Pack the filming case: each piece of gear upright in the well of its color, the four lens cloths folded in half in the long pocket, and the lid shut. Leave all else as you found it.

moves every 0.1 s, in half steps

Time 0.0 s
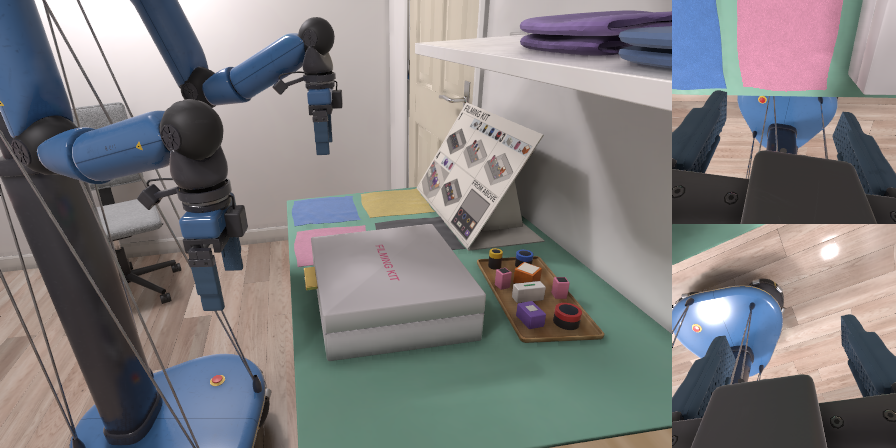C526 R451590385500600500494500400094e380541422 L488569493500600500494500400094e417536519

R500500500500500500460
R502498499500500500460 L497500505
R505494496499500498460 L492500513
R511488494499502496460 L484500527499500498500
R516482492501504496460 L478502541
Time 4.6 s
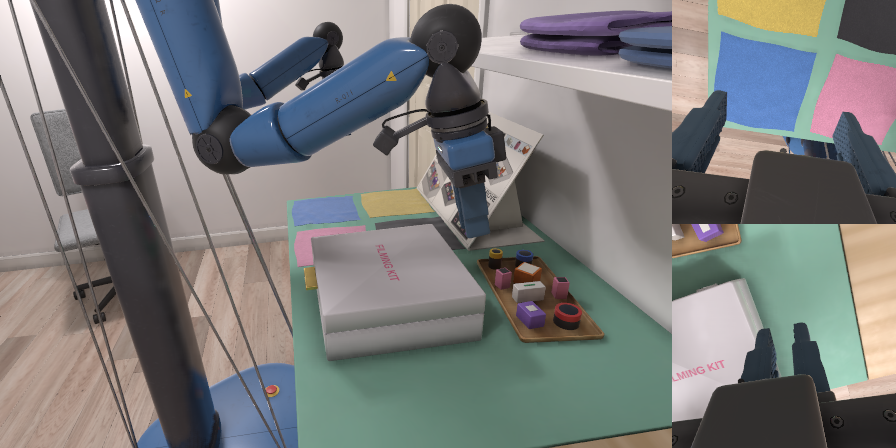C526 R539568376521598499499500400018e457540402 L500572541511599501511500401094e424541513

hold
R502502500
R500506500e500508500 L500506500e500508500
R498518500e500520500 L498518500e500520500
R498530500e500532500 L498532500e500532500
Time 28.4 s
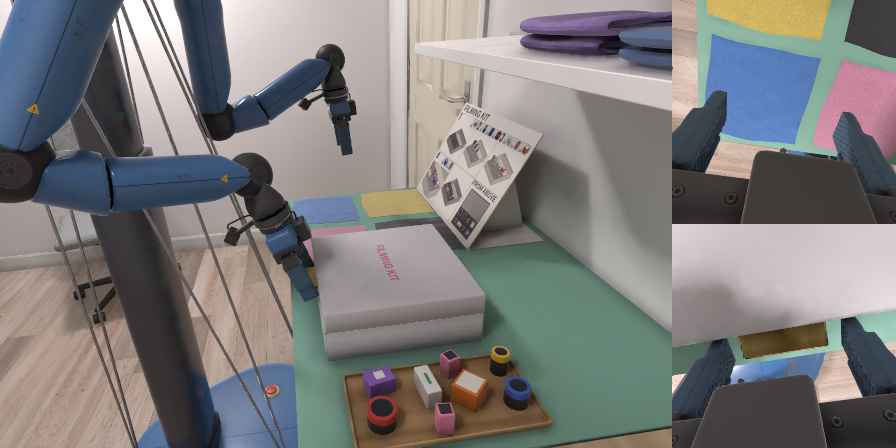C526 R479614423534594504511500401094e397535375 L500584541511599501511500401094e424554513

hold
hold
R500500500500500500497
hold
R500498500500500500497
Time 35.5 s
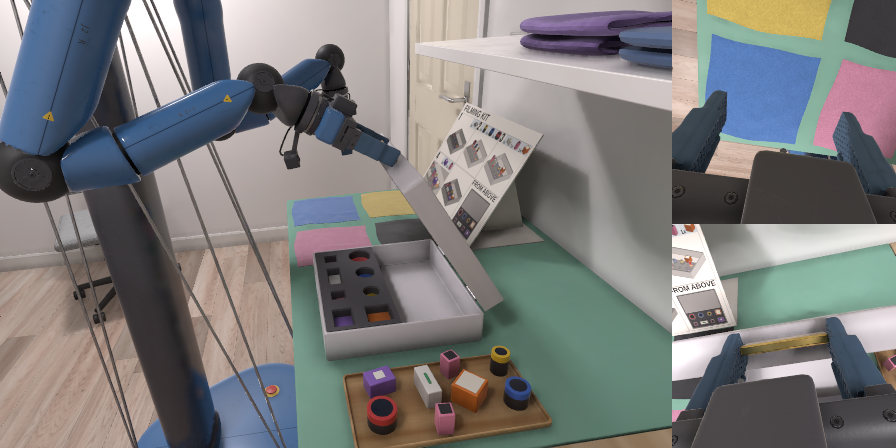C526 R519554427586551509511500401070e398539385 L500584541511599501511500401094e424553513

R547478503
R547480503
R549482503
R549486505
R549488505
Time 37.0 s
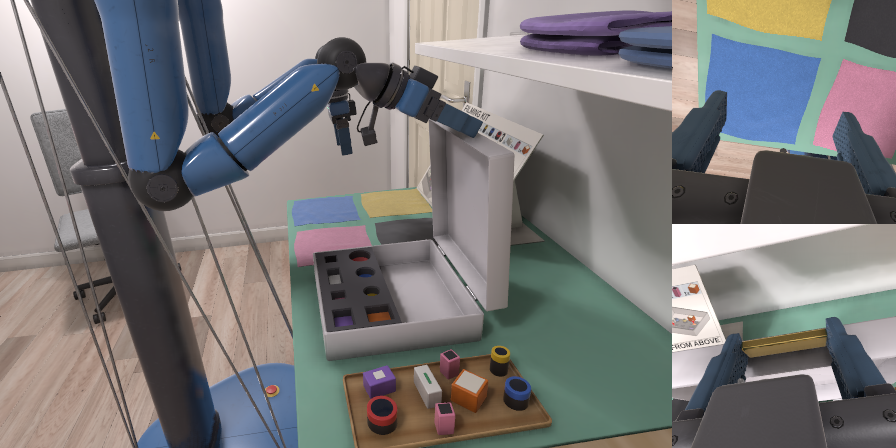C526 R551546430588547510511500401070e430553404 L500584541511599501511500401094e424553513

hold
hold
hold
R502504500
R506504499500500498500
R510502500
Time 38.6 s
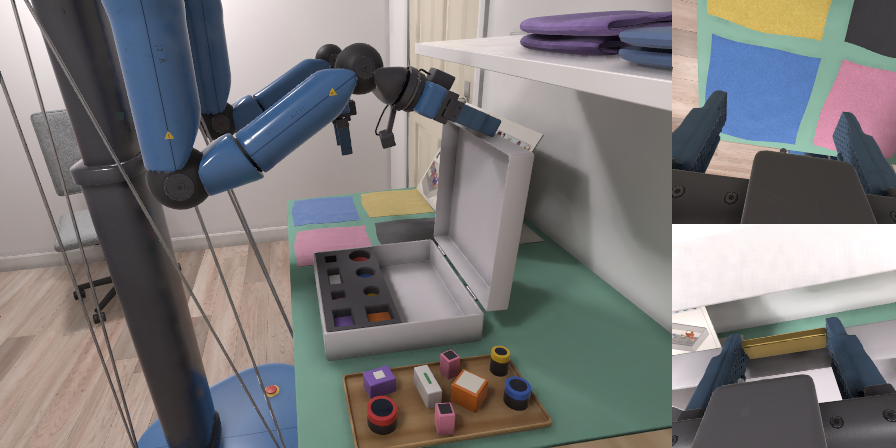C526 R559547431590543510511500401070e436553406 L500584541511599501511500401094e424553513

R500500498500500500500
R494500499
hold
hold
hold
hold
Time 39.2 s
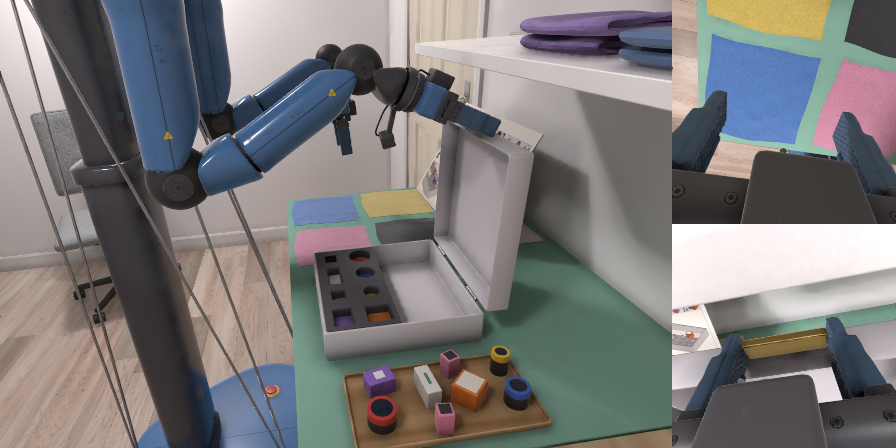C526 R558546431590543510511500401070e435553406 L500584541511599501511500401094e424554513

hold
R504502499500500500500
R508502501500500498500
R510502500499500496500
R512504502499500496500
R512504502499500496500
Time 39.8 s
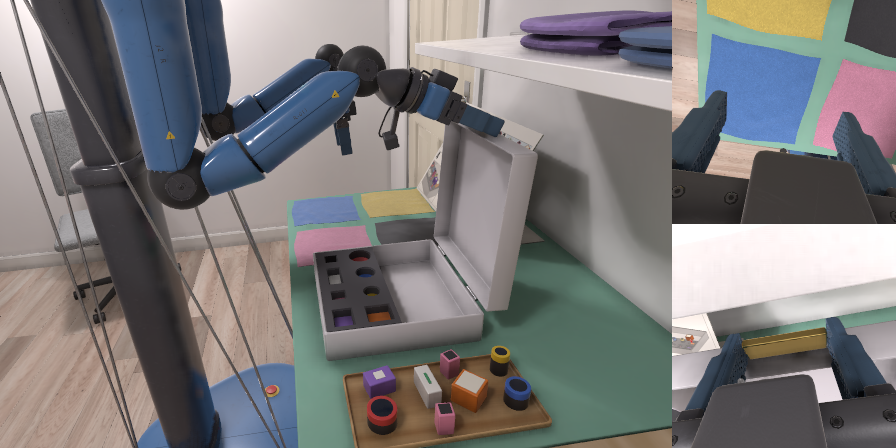C526 R560547431590542510511500401070e436554406 L500584541511599501511500401094e424553513

R512504502499500496500
R498500500500500500500
hold
hold
hold
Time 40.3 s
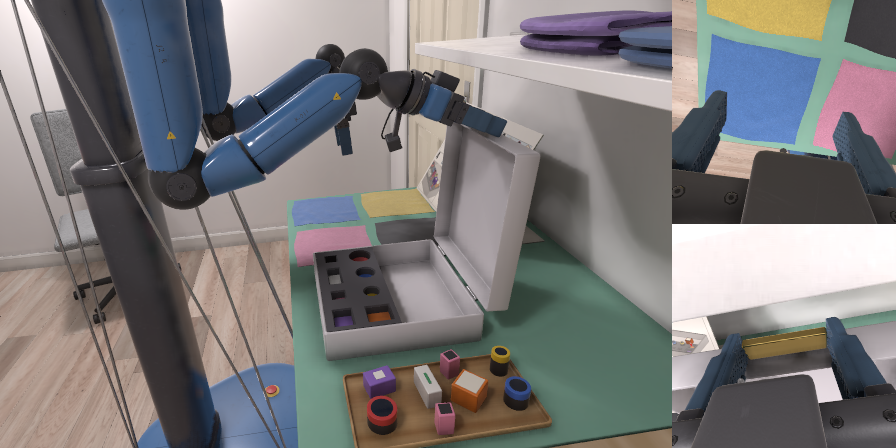C526 R561547431591540510511500401070e436554406 L500584541510599501511500401094e424554513

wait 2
R500500502500500500509
R502502502500498498500
R507502503
R510502502
R513502504500500498500
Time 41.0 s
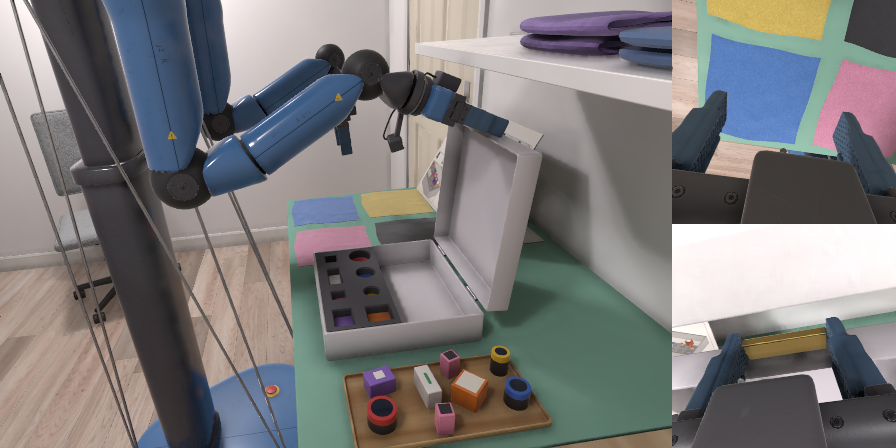C526 R562547431591540510511500401070e437554406 L500584541511599501511500401094e424553513

R513502504499500496500
R510502502
R510500502500500498500
R510500502500500498500
R511500504
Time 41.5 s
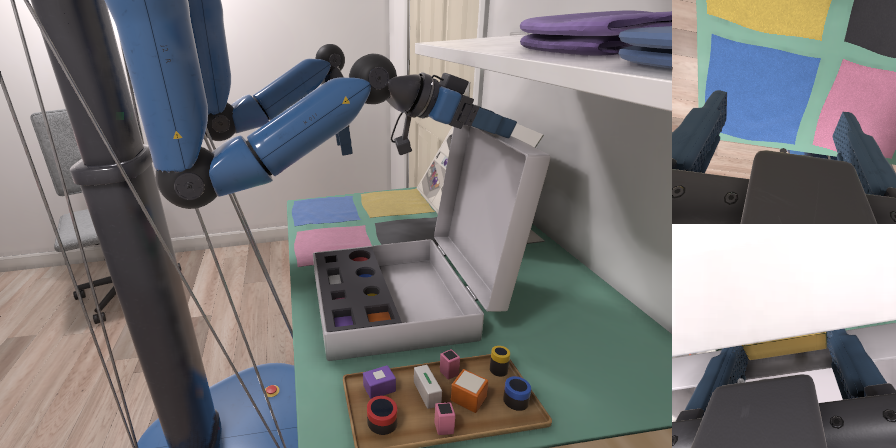C526 R565548432592538510511500401070e439554407 L500584541511599501511500401094e424554513

R511500504499500496500
R511500504
R510500502
R510500502500498498500
R510500502
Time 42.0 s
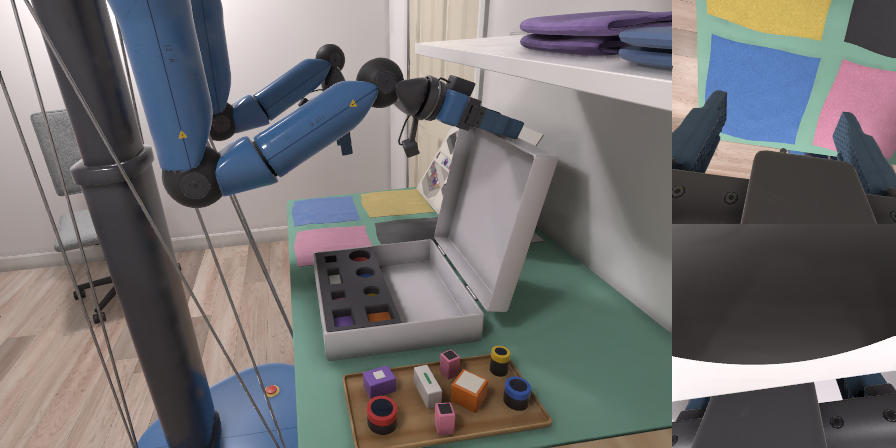C526 R569548432593536510511500401070e441554407 L500584541511599501511500401094e424554513

R510500502
R510500502
R509500503
R509500503
R510500502
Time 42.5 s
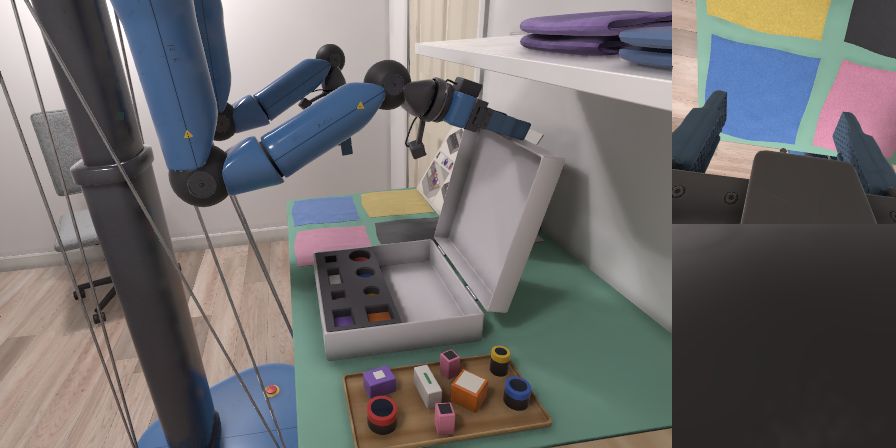C526 R571549432593536511512500401070e444554408 L500584541511599501511500401094e424554513

hold
R502498502
hold
hold
hold
R502498502500500500500
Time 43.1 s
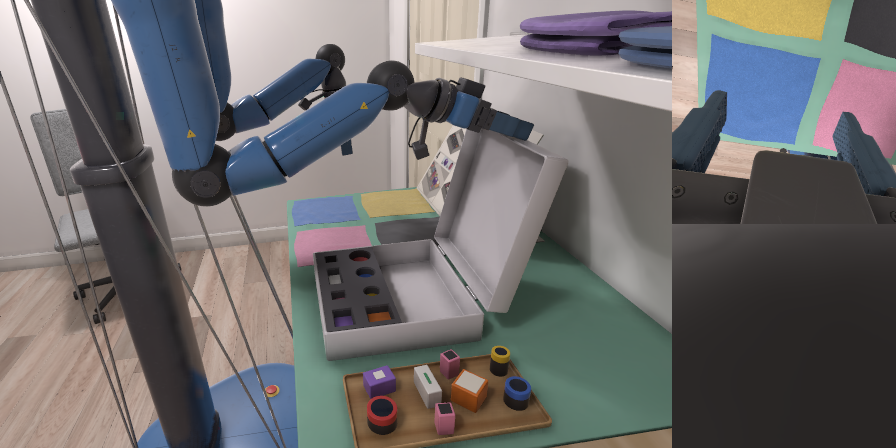C526 R573549433593536510511500401070e444554408 L500584541511599501511500401094e424554513

R507500503500500502500
R509502503
R510504502500500502500
R510504502
R512506502500500502500
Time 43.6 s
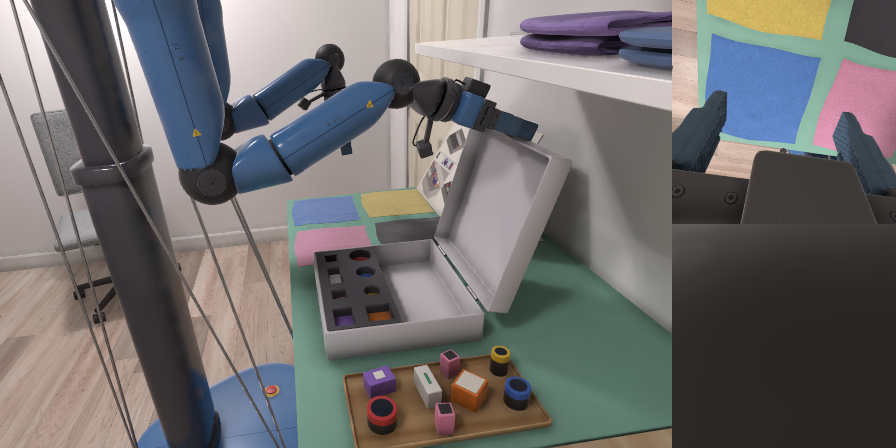C526 R574550433592537510511500401070e447553409 L500584541511599501511500401094e424553513

R515506504
R515506504500500502500
R514508502
R514508502500500502500
R512508502499500504500
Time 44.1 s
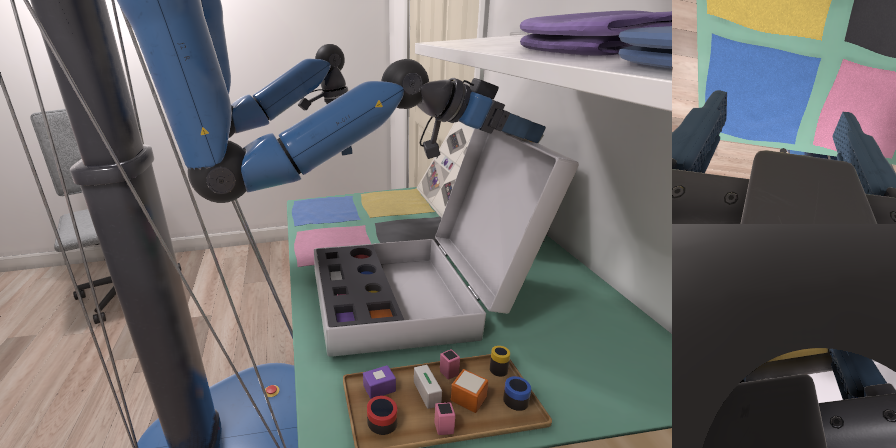C526 R578551433591539510511500401070e450553410 L500584541511599501511500401094e424553513

R512506502
R512508502
R512508502500500502500
R512508502501500504500
R510508502
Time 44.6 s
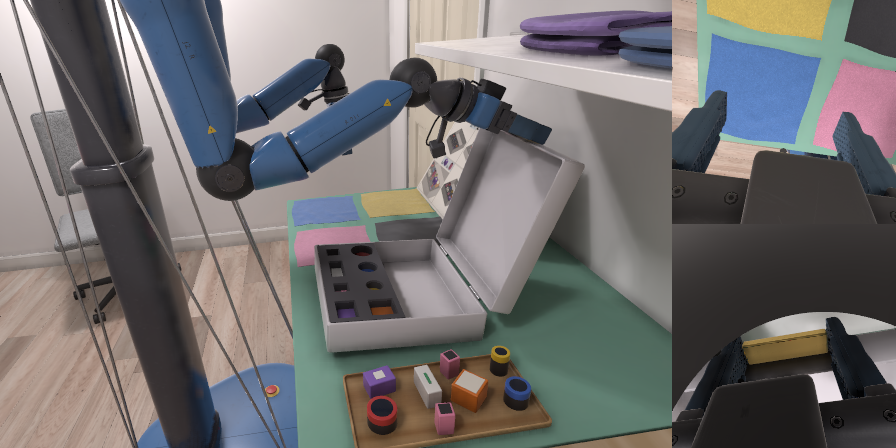C526 R581552434591541510511500401070e453553410 L500584541511599501511500401094e424553513

hold
hold
hold
R498504500
R496502501500500500500
R494502501
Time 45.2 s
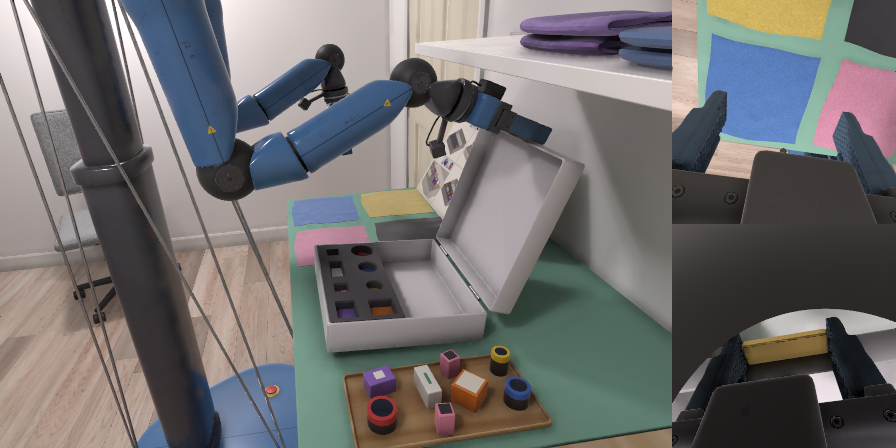C526 R580552434591541510511500401070e453553410 L500584541511599501511500401094e424554513

R492500499500500500500
R488498500500500498500
R488498500
R488498500500500498500
R488498500
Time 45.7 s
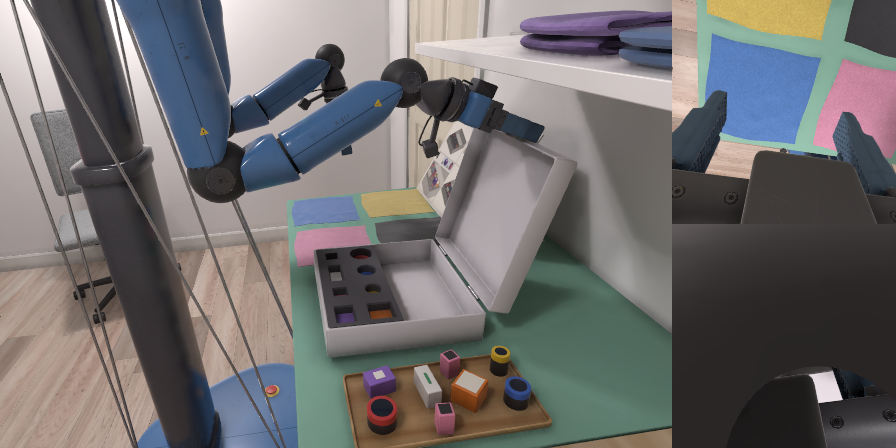C526 R577550433592539510511500401070e449553409 L500584541511599501511500401094e424554513

R490498500500498498500
R492498501
R494500501500500498500
R498500500
hold
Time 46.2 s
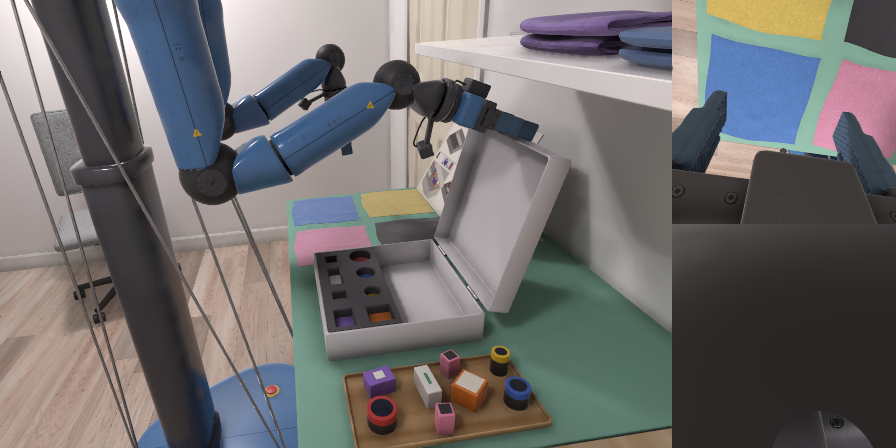C526 R575550433592537510511500401070e447554409 L500584541511599501511500401094e424554513

hold
hold
hold
R498500500500500500524
hold
hold
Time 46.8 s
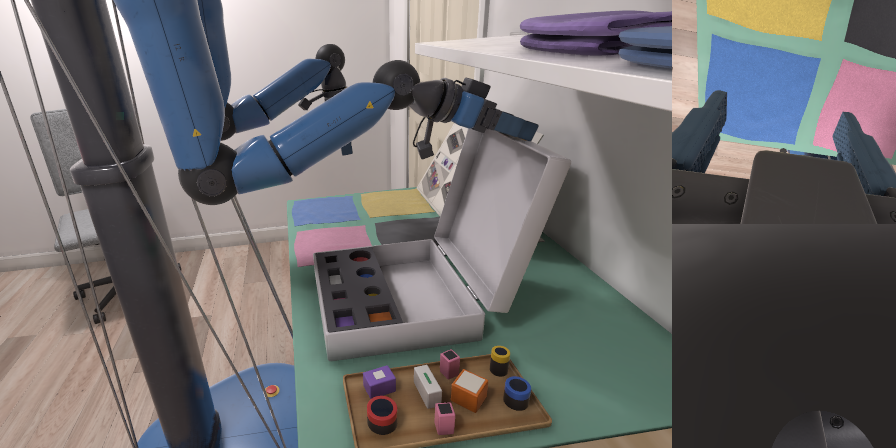C526 R575550433592537510511500401070e447554409 L500584541511599501511500401094e424553513

hold
hold
hold
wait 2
R494500499
R486498498
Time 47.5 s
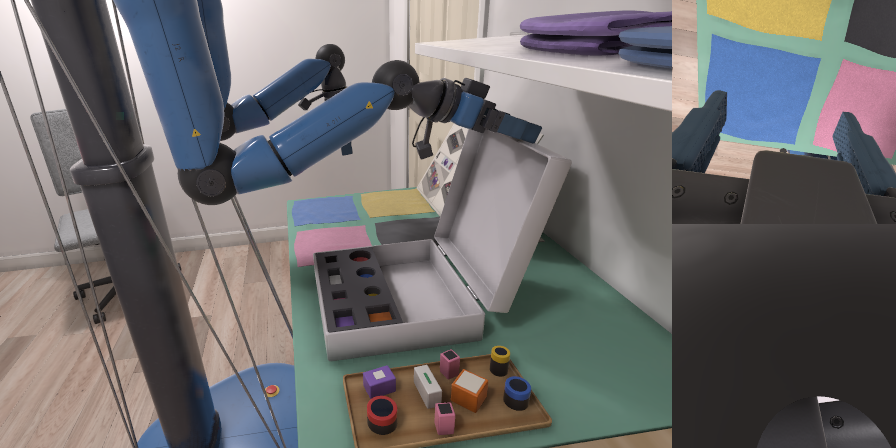C526 R574550433592537510511500401094e446554409 L500584541511599501511500401094e424554513

R477498497
R471498496
R461502494498500502500
R452506489499500506500
R445514482500500510500
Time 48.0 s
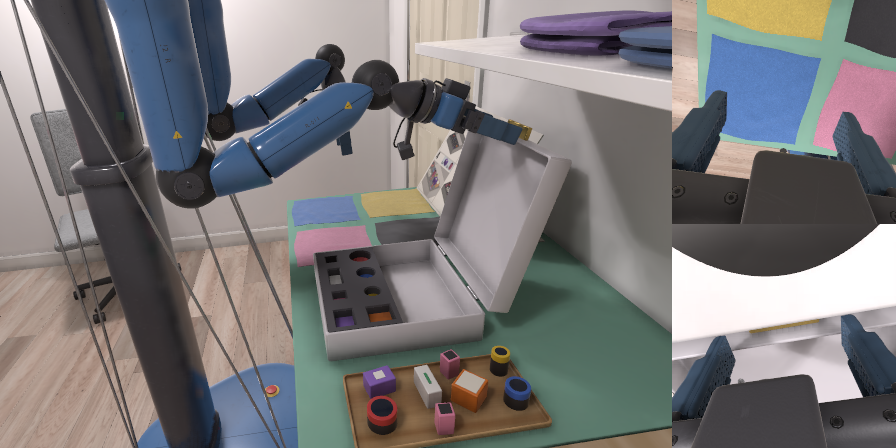C526 R565550432592538510511500401094e438554407 L500585541511599501511500401094e424554513

R441520472498500512500
R443538458497500521500
R448552449496500529496
R457560444497500533500
R461564441497500535500
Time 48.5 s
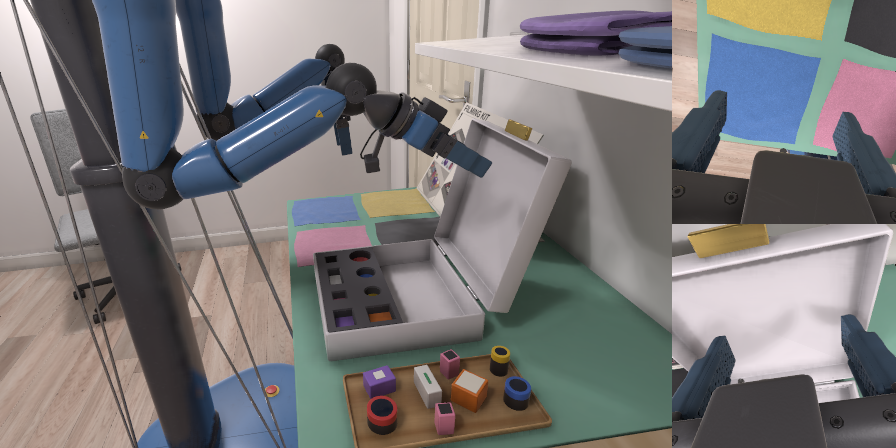C526 R551559421583555509511500401094e427553406 L500584541511599501511500401094e424554513

R464566439495500537500
R469564440495500537496
R477564439495502537500
R483564438495502535496
R490562437495500535500
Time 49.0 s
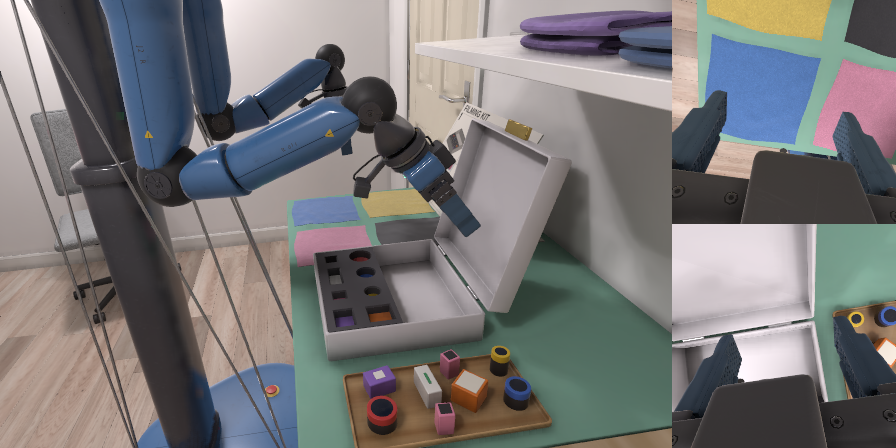C526 R542579403557582507511500401082e432553409 L500584541511599501511500401094e424554513

R498562436495500537496
R504562435495502537500
R507562436495502535496
R509562438495500535500
R512560444495500533496
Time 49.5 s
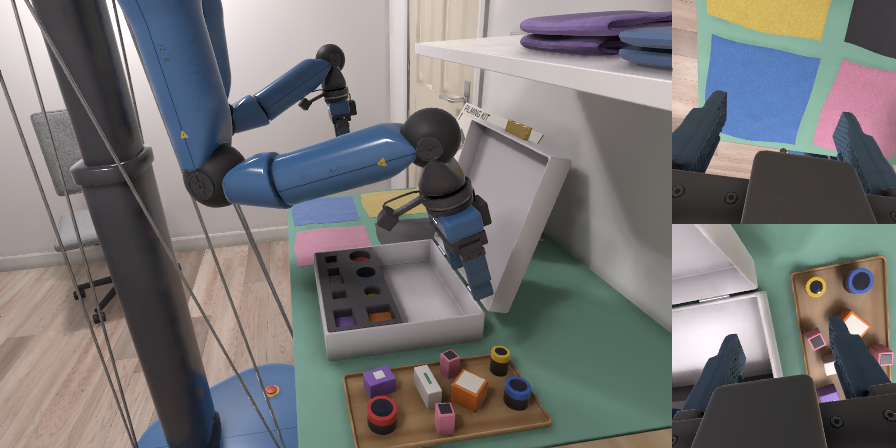C526 R543597385527596504511501401074e452553405 L500584541511599501511500401094e424554513

R520558457494500529500
R528554470496500525496
R530544481497500519500
R529536490498500514496
R523528494500500510500
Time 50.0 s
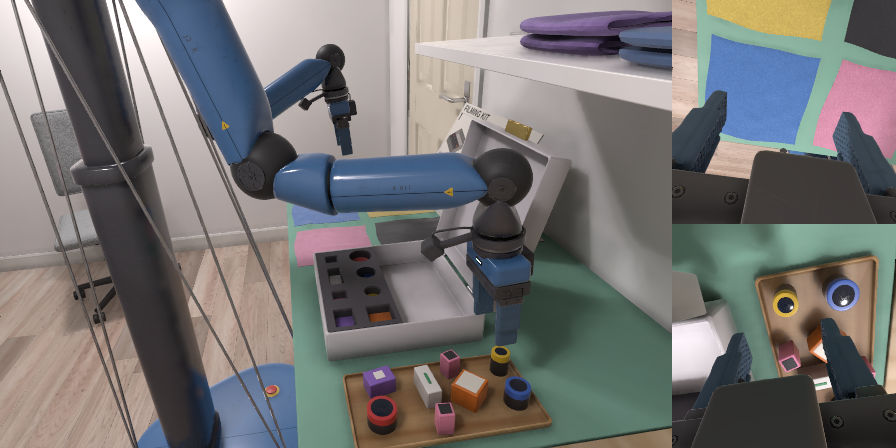C526 R550611377505600501511500401062e471548399 L501584541511599501511500401094e424553513

R519520495499500506496
R514516496499500504500
R510512499499500504496
hold
R502500500500500500496
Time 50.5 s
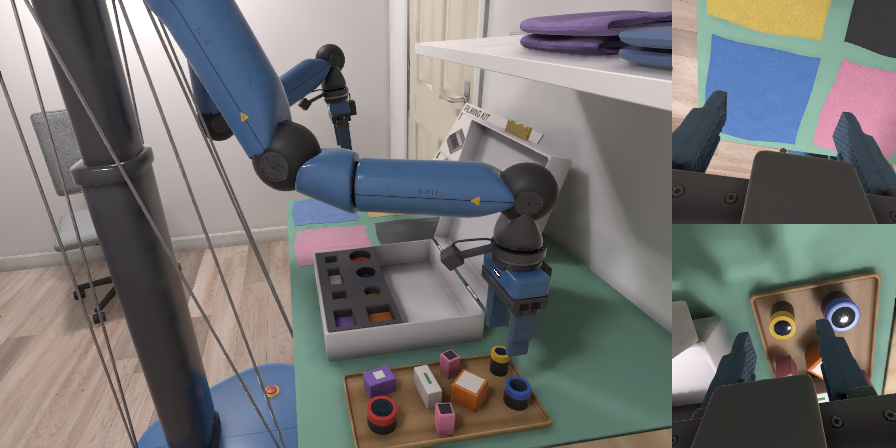C526 R554615377500600500511500401054e478546398 L500584541511599501511500401094e424553513

hold
R500498500500500500496
R498500500
R498506500
R498512502
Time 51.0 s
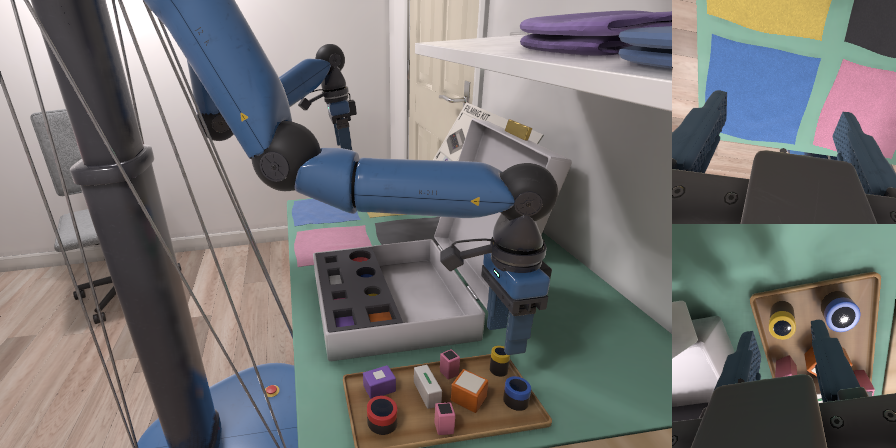C526 R554615376500600500511500401046e478546398 L500584541511599501511500401094e424554513

R498520502
R496528501
R496530501500500498497
R498530500500500498497
R498524500
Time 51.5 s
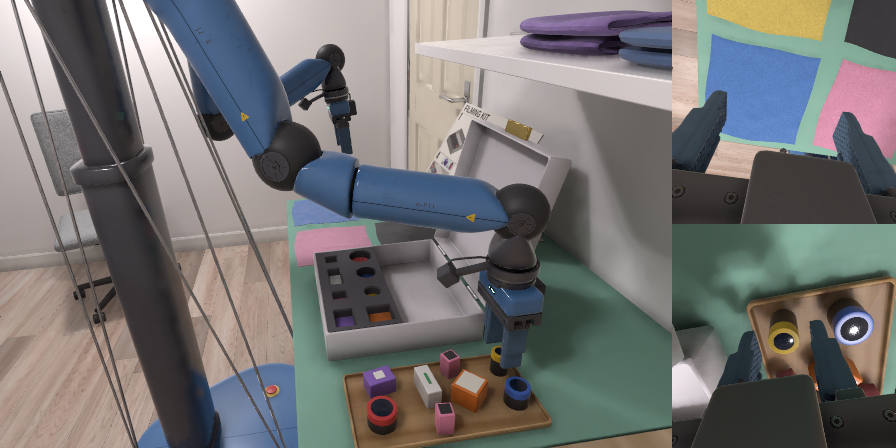C526 R553623377500600500511500401043e478545397 L500584541511599501511500401094e424554513

R500514500
R500506500
hold
hold
R500500500500500500496
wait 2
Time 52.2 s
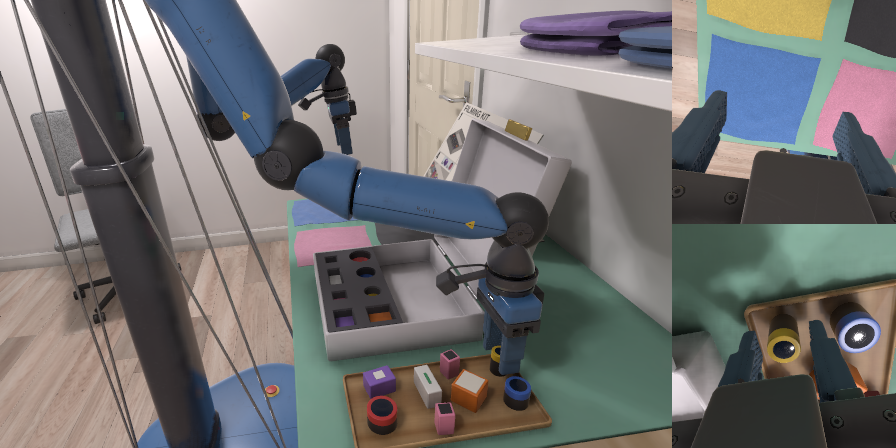C526 R553625377501600500511500401043e479545397 L500584541511599501511500401094e424554513

hold
R498500500500500500496
hold
R500498500500500500496
hold
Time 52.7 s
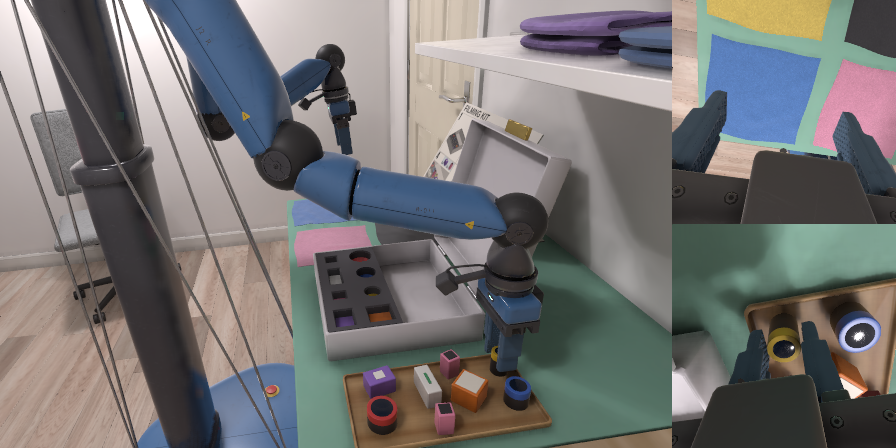C526 R553625377501600500512500401031e478545397 L500584541511599501511500401094e424554513

R500500500500500500496
hold
R500500500500500500496
hold
R500498500500500500496
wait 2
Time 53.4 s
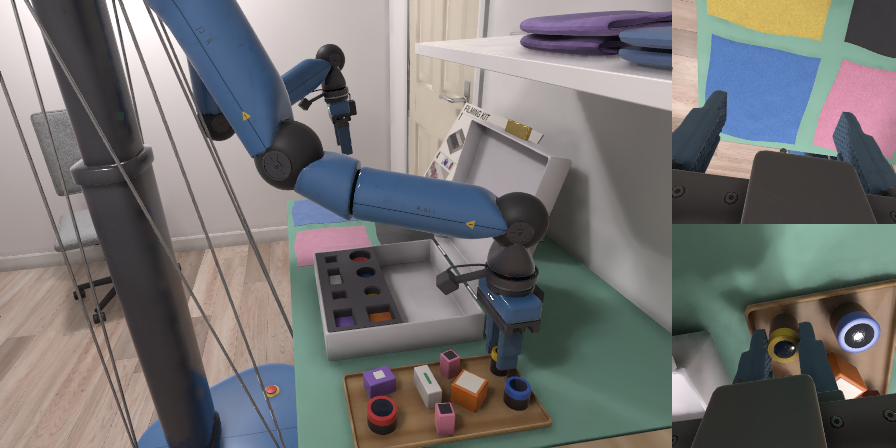C526 R553625377501600500512500401026e478545397 L500584541511599501511500401094e424554513

hold
R500494500
R500486500
R500476500
R498468500
R498456502
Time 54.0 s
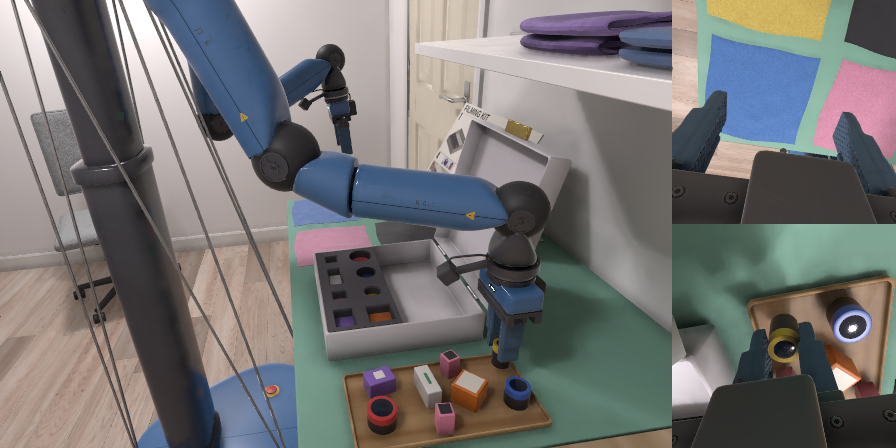C526 R553620377501600500512500401026e477546398 L500584541511599501511500401094e424553513

R497446505
R486442512
R471442525
R457454537
R446470547
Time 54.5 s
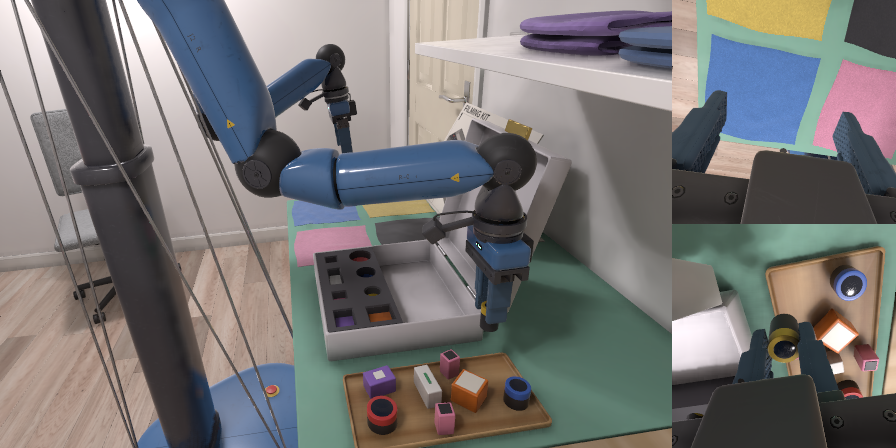C526 R547605382501600500512500401026e469549401 L501585541510599501511500401094e424554513

R439486554
R437496554
R437502554
R440502556
R438502556
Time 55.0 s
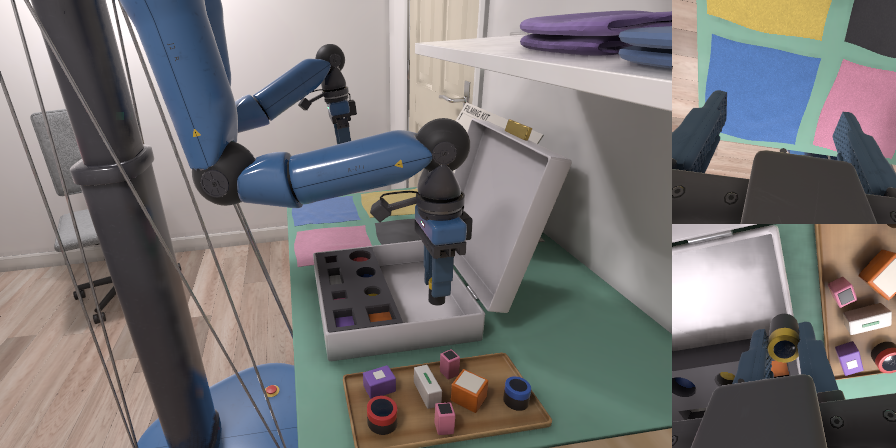C526 R532604395501600499511499401026e451553406 L500584541510599501511500401094e424554513

R437500554
R441500551
R443500549
R448502546
R457504539
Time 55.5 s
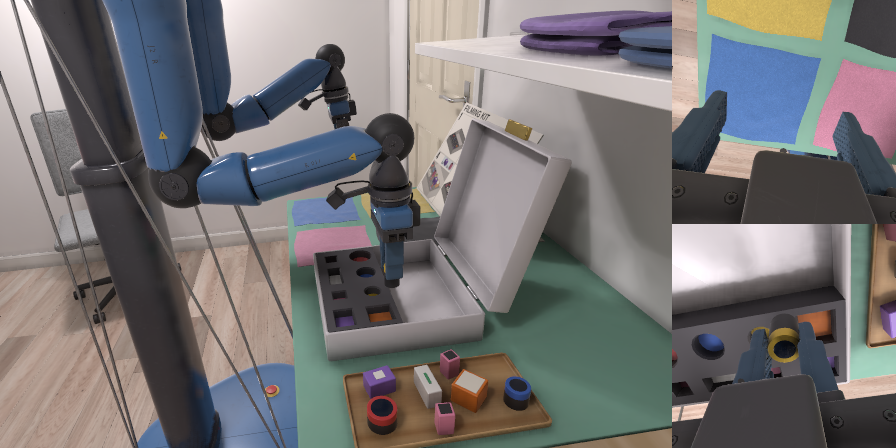C526 R515604411501600499511499401026e435553407 L500584541511599501511500401094e424554513

R466508529
R475510522
R484510517
R489508510
R493504505
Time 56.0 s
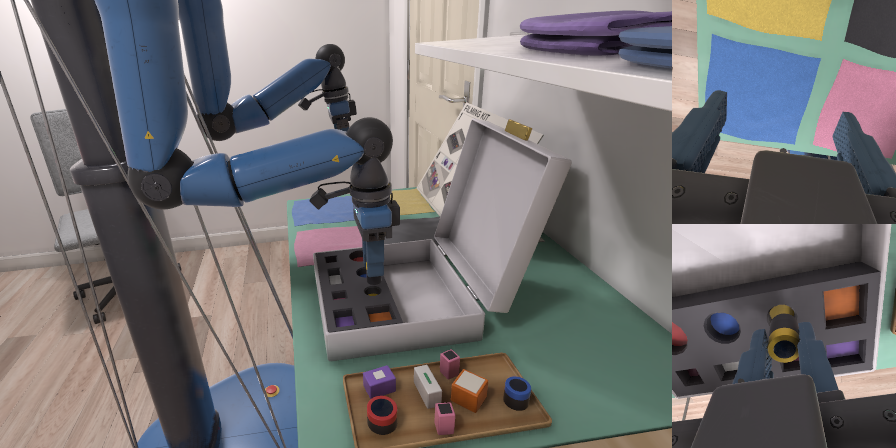C526 R508606417501600500512500401026e429553406 L500584541511599501511500401094e424554513

hold
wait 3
R500500500
R500502500
R500504500
R500504500
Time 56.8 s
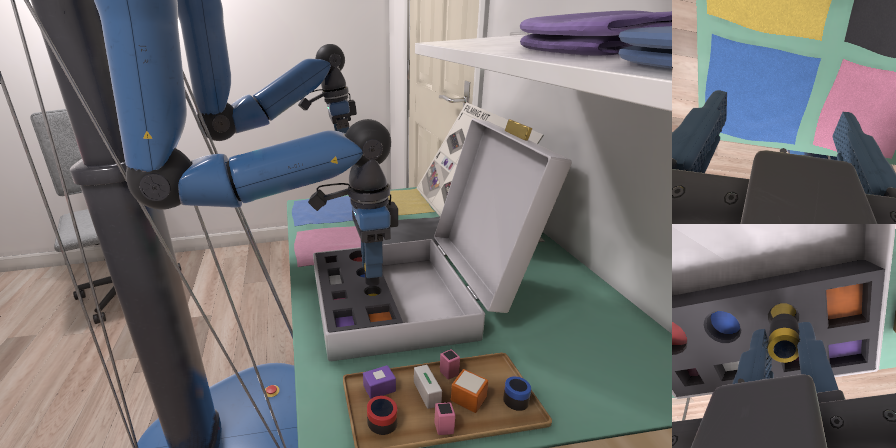C526 R508607417500600500511500401026e429553406 L500584541511599501511500401094e424554513

R500504500
R500506500
R498508500
R498508500
R498510500
